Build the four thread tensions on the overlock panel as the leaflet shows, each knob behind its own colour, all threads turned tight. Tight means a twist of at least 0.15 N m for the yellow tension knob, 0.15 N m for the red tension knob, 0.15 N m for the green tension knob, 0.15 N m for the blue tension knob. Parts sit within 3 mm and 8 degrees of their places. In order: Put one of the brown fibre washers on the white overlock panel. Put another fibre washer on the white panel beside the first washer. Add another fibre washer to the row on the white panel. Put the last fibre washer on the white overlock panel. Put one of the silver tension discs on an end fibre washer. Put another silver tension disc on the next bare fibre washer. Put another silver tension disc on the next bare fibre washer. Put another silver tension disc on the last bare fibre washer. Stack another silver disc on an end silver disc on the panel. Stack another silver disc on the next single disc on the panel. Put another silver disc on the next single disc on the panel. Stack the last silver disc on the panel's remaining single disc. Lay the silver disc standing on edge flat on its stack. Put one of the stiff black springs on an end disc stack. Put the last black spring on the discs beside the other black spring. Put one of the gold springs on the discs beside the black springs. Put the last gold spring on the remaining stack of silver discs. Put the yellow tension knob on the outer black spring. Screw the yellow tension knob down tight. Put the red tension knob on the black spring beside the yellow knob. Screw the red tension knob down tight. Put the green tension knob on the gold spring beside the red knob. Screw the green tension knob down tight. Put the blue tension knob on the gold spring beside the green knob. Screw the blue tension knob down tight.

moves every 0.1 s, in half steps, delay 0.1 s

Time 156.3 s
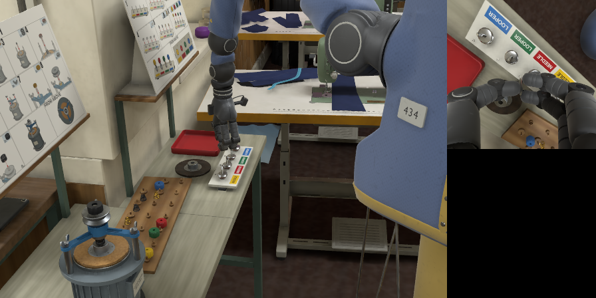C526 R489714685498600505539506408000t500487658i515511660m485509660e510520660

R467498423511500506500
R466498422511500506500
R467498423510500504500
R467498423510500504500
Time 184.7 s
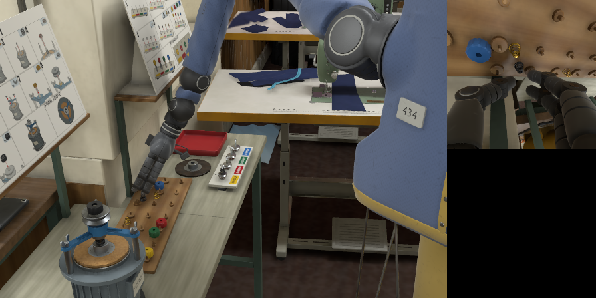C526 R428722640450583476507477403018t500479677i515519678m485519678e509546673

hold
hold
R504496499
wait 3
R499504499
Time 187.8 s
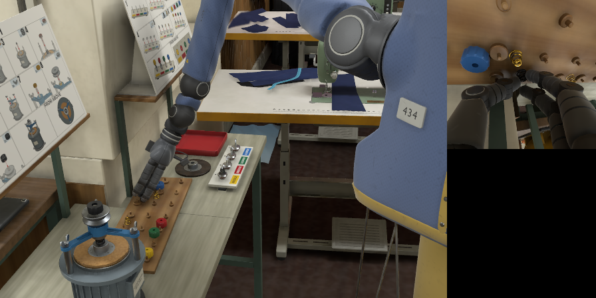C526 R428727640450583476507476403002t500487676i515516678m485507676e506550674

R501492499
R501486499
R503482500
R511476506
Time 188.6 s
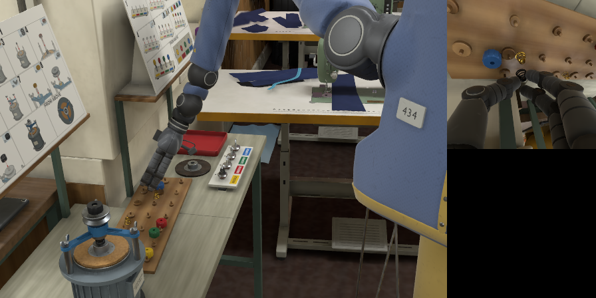C526 R436719645450583476507477403002t500487676i515516678m485508677e511542673

R595480561t500504498m500499499
R595478564500498500500t500505498i500492497m500498499
R595480561t500506498i500491497
R595480561m500498499
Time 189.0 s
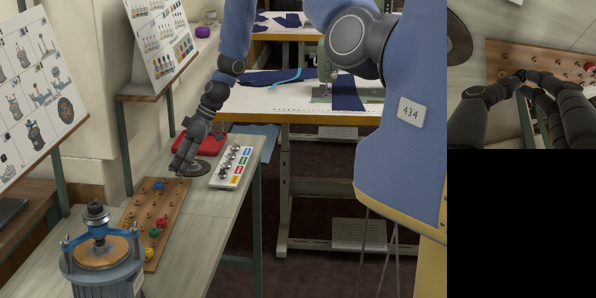C526 R460715661450583476508477403001t500488676i515516678m485507676e521533673

R594480562t500507497i500490496m500497499
R593480561m500498499
R588480556
R577482551
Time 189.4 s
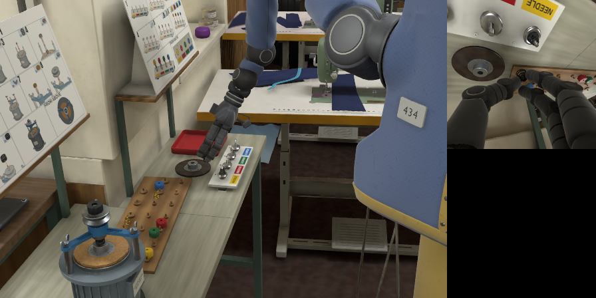C526 R478711673450583476508477403000t500488676i515516678m485505675e526530674

R566488542
R548498529t500505498m500501500
R529510519t500504499i500491497m500501501
R513512507t500501500i500493498m500503502
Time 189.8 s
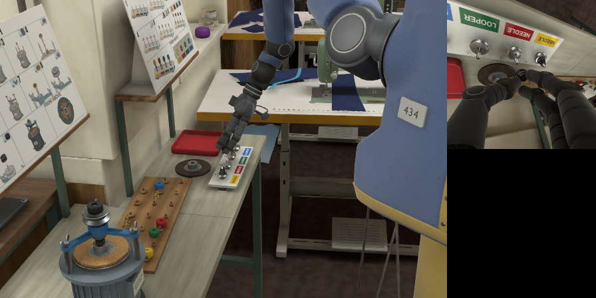C526 R491710682450583476508477403000t500488676i515516678m485505675e532531676

hold
Rt500503499
hold
R501498499
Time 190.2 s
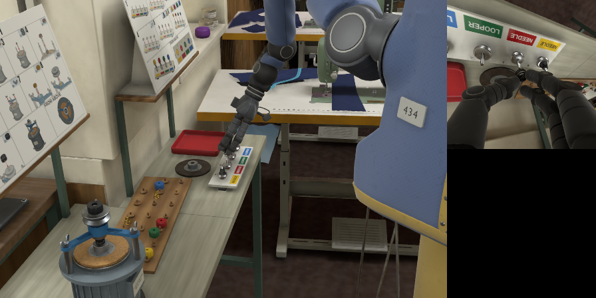C526 R492711682450583476508477403002t500487677i515515679m485507677e532531676

R501500499
R497504497
R496508499
R499508499
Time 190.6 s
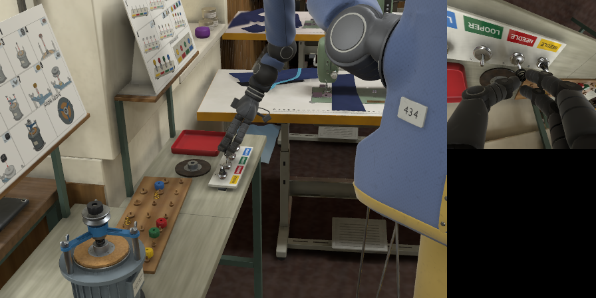C526 R492712682450583476508477403002t500487677i515515679m485508677e531532677

R500506497
R500504497
R500506497
R500508497
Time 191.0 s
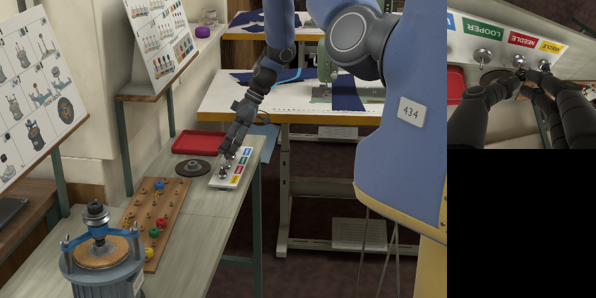C526 R492715682450583476508477403002t500487677i515515679m485508677e530535678

R500510497
R500514497
R500516497
R500516497
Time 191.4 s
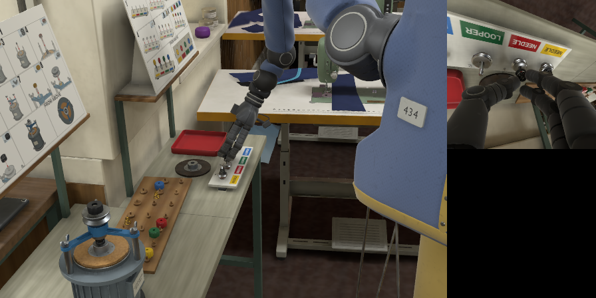C526 R491718682450583476508477403002t500487677i515515679m485508677e530537679

R500512497
R500506497
R501502499t500502499i500497499
Rt500501500i500500501
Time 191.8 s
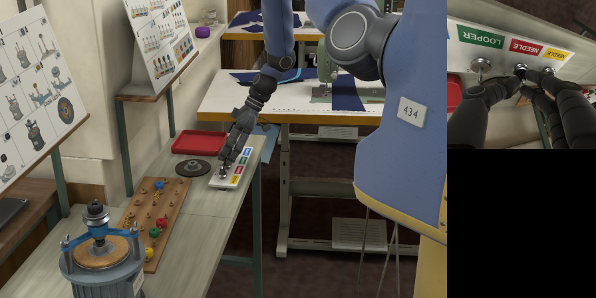C526 R492720682450583476508477403002t500487677i515515679m485508677e529540680

Rt500498500i500502500m500502500
Rt500497500i500503500m500503500
Rt500496500i500504499m500505500
Rt500492499i500506499m500509500
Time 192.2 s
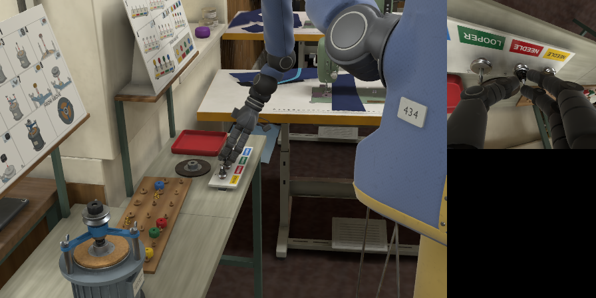C526 R492721682450583476508477403008t500484677i515519679m485510677e529540680

Rt500494500i500504500m500509501
Ri500500499
Ri500498500
Rm500502500
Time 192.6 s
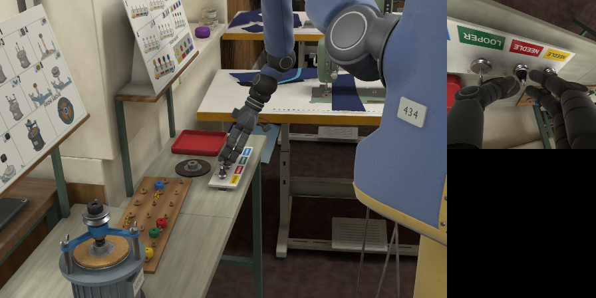C526 R492721682450583476508477403019t500478677i515521678m485519678e529540680

Rt500501500
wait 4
R497498497
hold
R499496496
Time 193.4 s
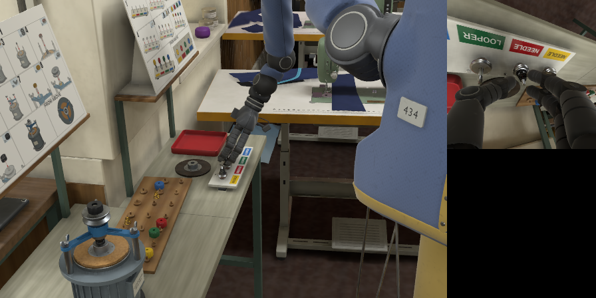C526 R491721682450583476508477403018t500479677i515520678m485520678e529540680

hold
hold
R500488497
R500476497
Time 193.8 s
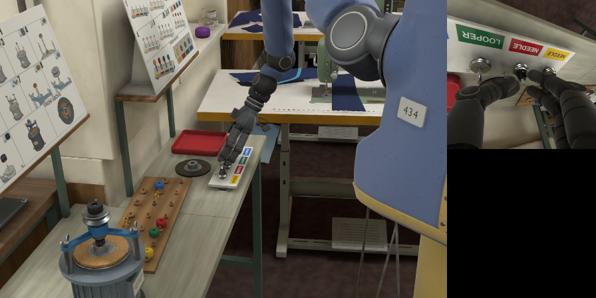C526 R491720682450583476508477403018t500479677i515520678m485520678e529539679

R500464497
R497458494i500499500
R485462479500506500500
R468474461501516499500
